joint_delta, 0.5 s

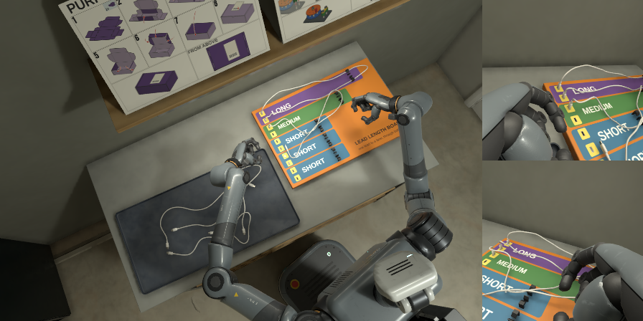R joints 6 29 34 118 57 -96 18, 494 -425 178, 9 49 -86, 98 -18 0, 13, tips 17 26 107, 26 67 109, 6 44 75, -13 40 67. L joints 65 39 -66 81 102 -39 37, 633 -63 117, -40 -65 -64, -90 39 18, 9, tips 17 -28 107, 26 -64 109, 6 -44 75, -13 -40 66. Torso joints 648. Base. Camera 286 218 1508, 25 -14 -96, -63 -77 -5

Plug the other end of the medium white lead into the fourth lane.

R500500500499500500499499t500500500i500500500m500500499r500500500 L510460518458506462375501t500501500i500500500m500500500r500500500 B500500500
